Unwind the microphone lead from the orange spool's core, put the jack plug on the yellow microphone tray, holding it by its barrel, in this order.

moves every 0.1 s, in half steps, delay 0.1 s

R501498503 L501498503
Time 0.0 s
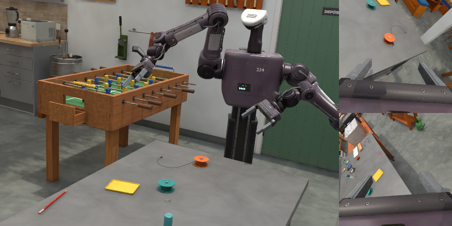C515 R462590694453558433447542574110e556510728 L599624685420557482456465583110e716620718

R501494503 L501494503
R501482503e501484498 L501482503e498484499
R501466503e499466497 L501468503e499468502
R501454503e501460498 L501456503e499458497
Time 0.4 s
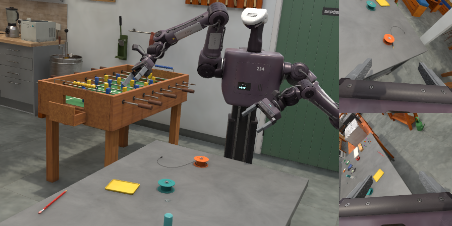C515 R462587694453558433447542574110e556509729 L599621685420557482456465583110e716618717

R500450504e505460498 L501450503e497456492
R501452503e503460497 L501450503e497456492
R502456501e501460498 L499454502e499458497
R501458503e501460498 L499458502e498460499
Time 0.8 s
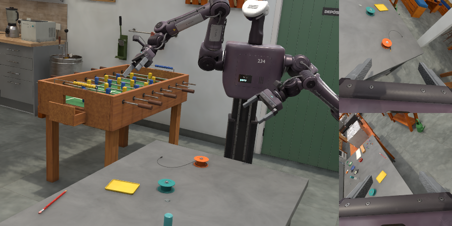C515 R462577694453558433447542574110e557499729 L599611685420557482456465583110e716608717

R501456503e501460498 L501458503e498460499
R501458503e499460497 L501458503e500460500
R501462503e497462497 L501462503e501460503
R501474503e491464495 L502474501e503466510
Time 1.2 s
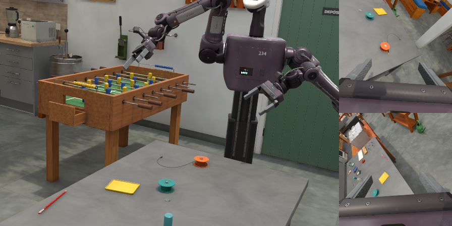C515 R462567694453558433447542574110e557490729 L599602685420557482456465583110e715599716

R501488503e493482495
hold
hold
L501496503
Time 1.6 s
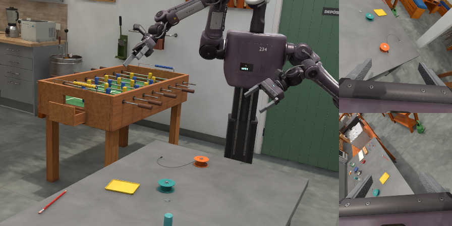C515 R462566694453558433447542574110e556485728 L599600685420557482456465583110e716595718

hold
B499500500
B491500500
B476500500
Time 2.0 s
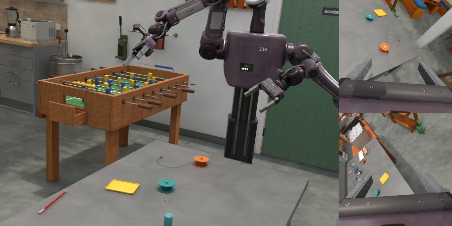C515 R462565694453558433447542574110e556485729 L599600685420557482456465583110e716595718

B461500500
B451500500
B448500500
R500498504 L501498503 B452499500
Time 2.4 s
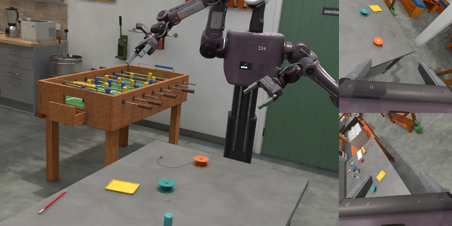C515 R464565713453557433447542574110e558485744 L601599704420557482456465583110e718595733

B462499500
B476500501
hold
hold
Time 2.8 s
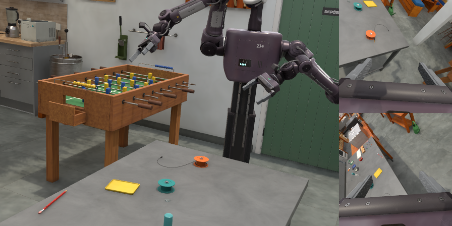C515 R466565728453557433447543573110e560485761 L603599719420557481456465583110e719595750

hold
hold
hold
hold
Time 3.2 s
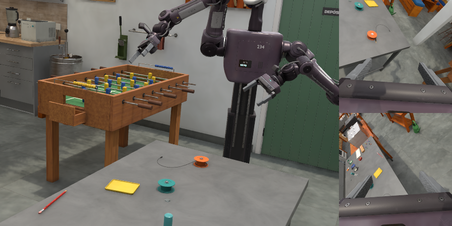C515 R466566724453558433447542574110e560485760 L603600716420557482456465583110e720595750

hold
hold
hold
hold
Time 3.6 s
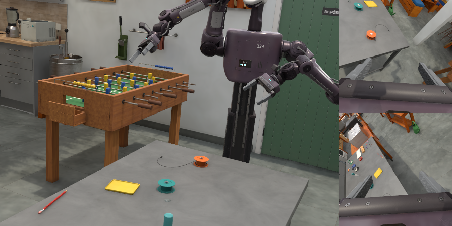C515 R466565726453558433447542574110e560485761 L603599717420557482456465583110e720595750

hold
R500498506
R497502507503500503500
R495504509506500507500
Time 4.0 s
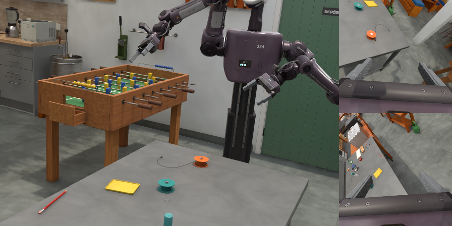C515 R465565726453558433447542574110e559485761 L603599717420557482456465583110e720595750

R490508509507500509500
R487510512509500510500e499506491
R483514515512500513500e502504490
R479514520517502517500e503508486
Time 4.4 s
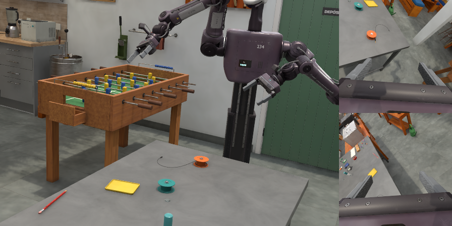C515 R463568728449558437444533576110e559487759 L603600717420557482456465583110e720595750

R478516524521500519500e504512480
R475516525522500521500e502516479
R472518528525500525500e502518477
R471518530528498526500e503518475
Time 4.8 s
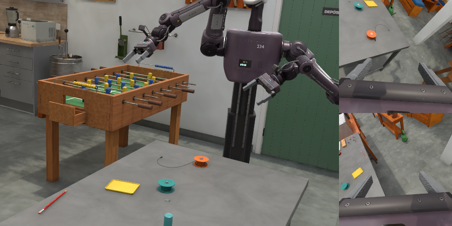C515 R457572733439559447441511580110e560489756 L603600717420557482456465583110e720595750

R472516534532496528500e502520473
R470512538537496532500e505522472
R467510541541496533500e505526470
R469508542545494534500e504530467
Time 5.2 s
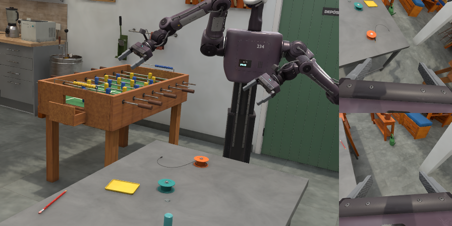C515 R450575740427556460440476576110e560492750 L603599717420557482456465583110e720595750

R471504542548492536500e504532467
R471498542552490537500e504532467
R473494541556488539500e504536467
R477488538561486541500e504540467
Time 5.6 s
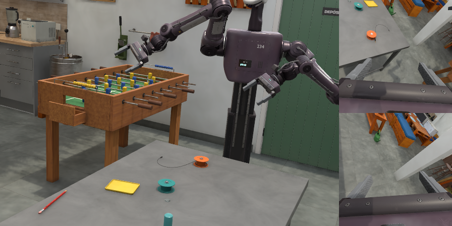C515 R443576749415546474448434554110e560499744 L603599717420557482456465583110e720595750

R479482533566484541500e507542466
R484476526570482540500e507544466
R488474519574480542500e506546468
R496472511578478543500e505550470
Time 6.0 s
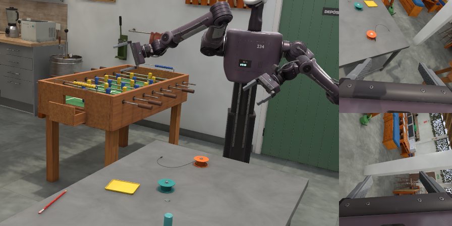C515 R439572755406529481470405504110e561507737 L603599717420557482456465583110e720595750

R500472504583478545500e506554468
R504470495590476546500e505558470
R511472487594476545500e504562474
R517472485599474549500e500570472
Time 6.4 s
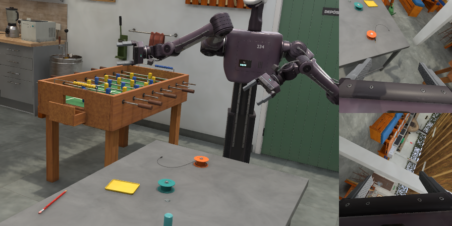C515 R439566754403509476507420440110e562519730 L603599717420557482456465583110e720595750

R518474486603474551500e493580474
R513474494601480550500e485584479
R506464507591486546500e482586485
R500450522581492545500e475590488
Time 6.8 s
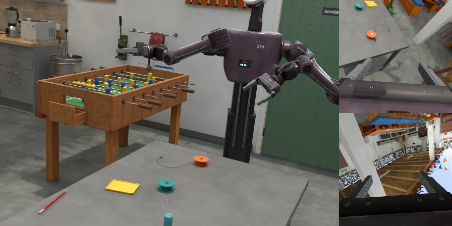C515 R442560751408498461539493408110e561536724 L603599717420557482456465583110e720595750

R496434533571498543500e468590494
R495416535563502542500e465592501
R501402526557502541500e460592508
R511396511556502543500e459592516
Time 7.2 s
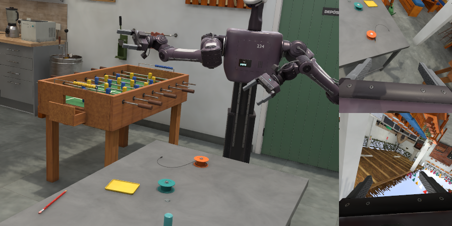C515 R441544757410491457532554422110e553556723 L603599717420557482456465583110e720595751

R524394488558500544500e463594524
R539400466558498544500e463594535
R552412443560496545500e462594543
R563428421564492544500e467588552
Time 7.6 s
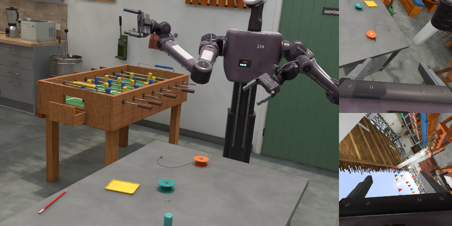C515 R448522752415483450508590457110e544576729 L603599717420557482456465583110e720595750

R574450402567490543500e469582557
R585474387568488541500e471578564
R595504378569486542500
R601534372571482543500
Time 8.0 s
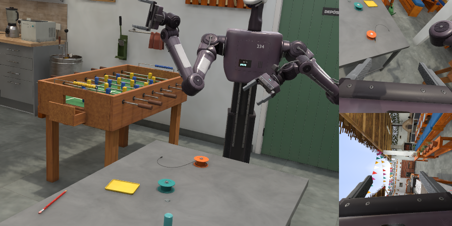C515 R465514729425488436478597508110e536595742 L603599717420557482456465583110e720595750

R608562372574480542500e473554575
R610586378575478544500e463548584
R610608388575476549500e453534589
R600620402577474556500e441514586
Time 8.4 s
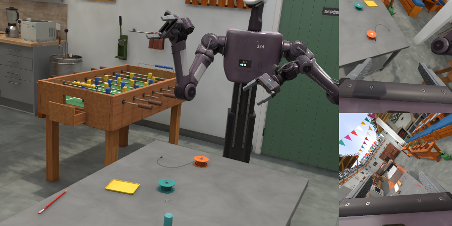C515 R488530701436505423444565551110e528608760 L603600717420557482456465583110e720595750

R580624422576472559500e432492576
R555618442569472559500e428474564
R533610459564474555500e427462555
R514610475561476552500e432452547
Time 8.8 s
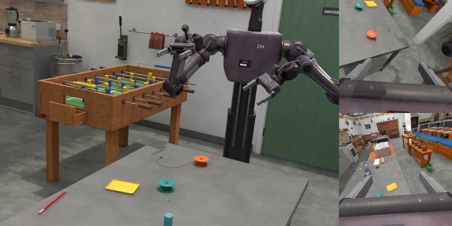C515 R504557685445523420418500557110e512607778 L603599717420557482456465583110e720595750

R497612490560478549500e433442545
R481616505561482547500e439438541
R468618522564484546500e447434537
R455618538565486542500e452432535
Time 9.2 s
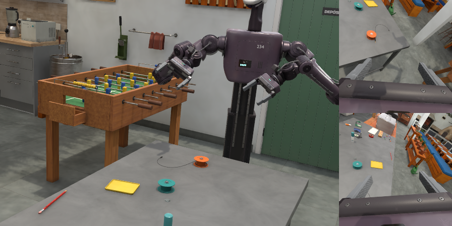C515 R502583683444538426422446531110e497594789 L603600717420557482456465583110e720595750

R442614555565488538500e460426532
R433610568564490534500e466426526
R425606578561494526500e475428520
R432596575549502511500e484442509
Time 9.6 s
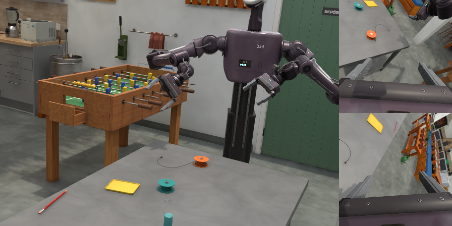C515 R488609696436554444441420490110e487576797 L603600717420557482456465583110e720595750

R455580555530512495500e490464494
R485566528510518480500e495486485
R509554504496520471500e499500480
R525542486487520467500e504506478
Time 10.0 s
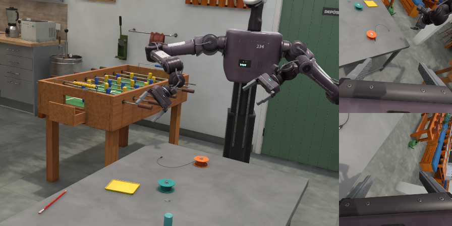C515 R480627705437567461434427482110e484566797 L603600717420557482456465583110e720595750

R535532475483520467500e506510474
R539528470484518468500e505510472
R538522470486518471500e503506469
R538518470485518473500e503502471
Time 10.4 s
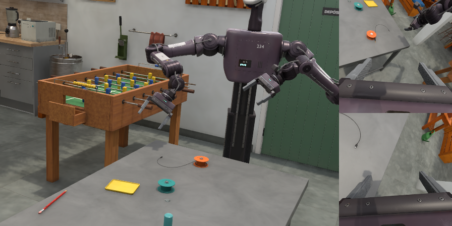C515 R487635699449577462417445500110e485567792 L603599717420557482456465583110e720595750

R537514471487516473500e504500474
R534510473488516476500e504500474
R532508472489516479500e503498471
R528506472491514479500e501496475
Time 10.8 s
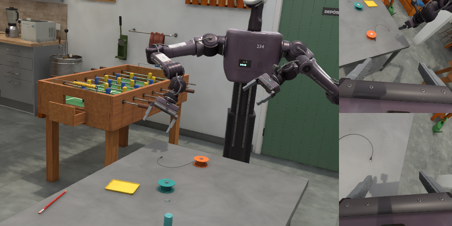C515 R494638693459582460409463517110e486567786 L603599717420557482456465583110e720595750

R527504474490512481500e502492477
R524502477492512482500e504494478
R521498478493512484500e505496476
R519498479492512486500e505492476
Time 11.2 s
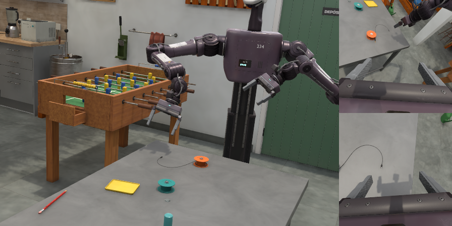C515 R499639687467585458407478528110e486566781 L603599717420557482456465583110e720595750

R517496479492512486500e504490478
R514494482494510487500e502492484
R512496485495508490500e501492486
R511496487495508490500e505490483
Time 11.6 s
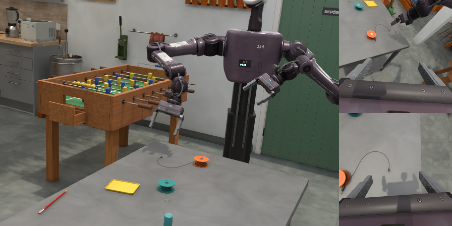C515 R503639682472586457408489537110e487563777 L603600717420557482456465583110e720595750

R510494487497508492500e502492484
R509494488497508492500e504494484
R506494490496506494500e502494490
R505494493498504495500e501494492
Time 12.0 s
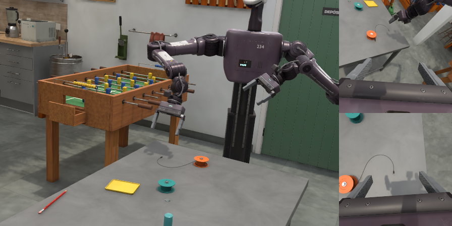C515 R504638679475586456410496543110e487561775 L603599717420557482456465583110e720595750

R504496495498504495500e504498491
R504496495499504497500
R503496497499502497500
R503496499499502497500
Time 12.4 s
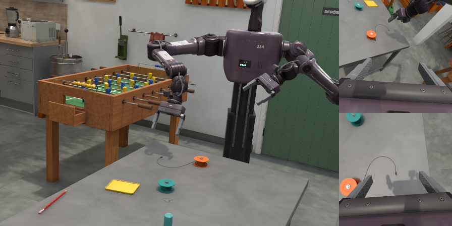C515 R505638677477587456411499545110e488561773 L603600717420557482456465583110e720595750

hold
hold
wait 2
R505496504
hold
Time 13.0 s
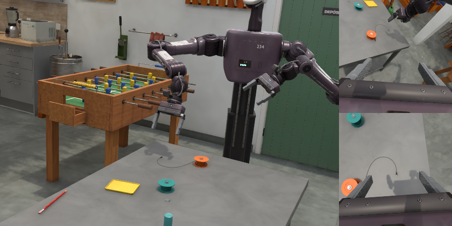C515 R505638677477587456411500546110e488561773 L603599717420557482456465583110e720595750

hold
hold
R499516497499500502496
R498538495
R497562492e509516482
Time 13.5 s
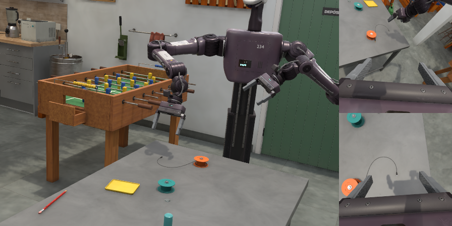C515 R505639677477586455411500546110e488561773 L603599717420557482456465583110e720595750

R492576488e513520477
R494578489
R495570492498500499496
R497554492
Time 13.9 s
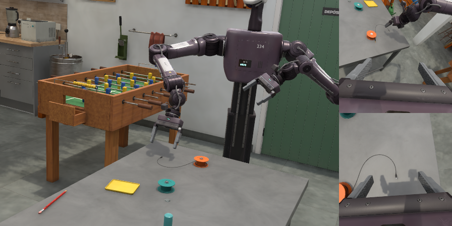C515 R503655674477587456411499546106e490565769 L603599717420557482456465583110e720595750

R498538495500500500496
R498526499
R501516498499500502496
R500506500
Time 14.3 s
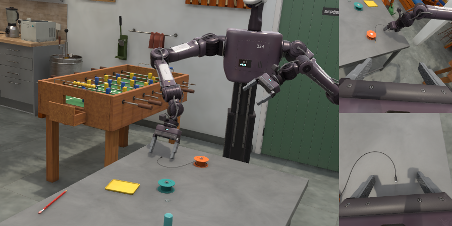C515 R502665672477587456411500546098e493570766 L603599717420557482456465583110e720595750

R502500501498500499496
hold
R501498503500500500496
hold
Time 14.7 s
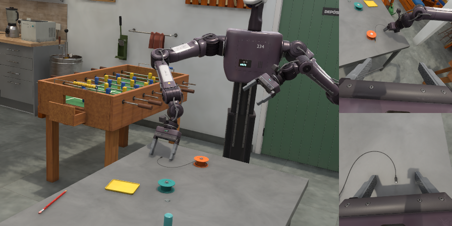C515 R502666672477586455411500546090e493570766 L603599717420557482456465583110e720595751

R501498503500500500496
hold
R501498503500500500496
hold
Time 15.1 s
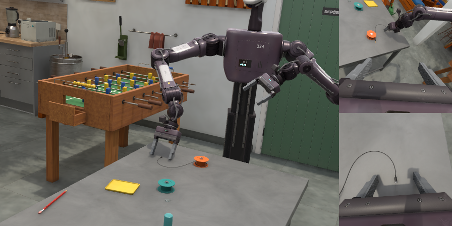C515 R502666672477586455411500546082e493570766 L603600717420557482456465583110e720595751

R502498501500500500496
hold
R502498501500500500496
hold
